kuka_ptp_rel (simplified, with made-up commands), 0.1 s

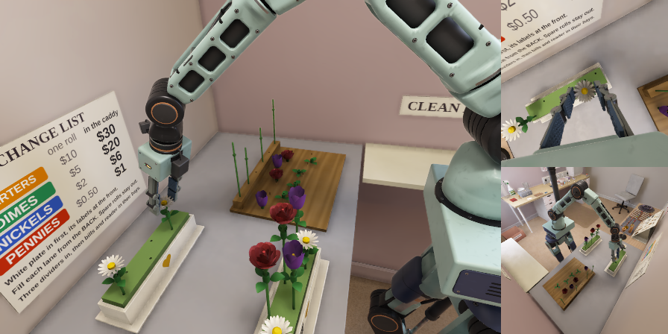R joints -10 42 1 88 -17 32 36, 674 71 168, 34 -9 -93, -22 -98 1, 46. Torso joints 413. Base. Camera 252 527 615, 32 -78 -54, -94 -33 -8

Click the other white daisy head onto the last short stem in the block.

PTP_REL {A1 0.07, A2 0.13, A3 0.00, A4 -0.02, A5 -0.01, A6 -0.12, A7 -0.05}
GRIP(23.3)
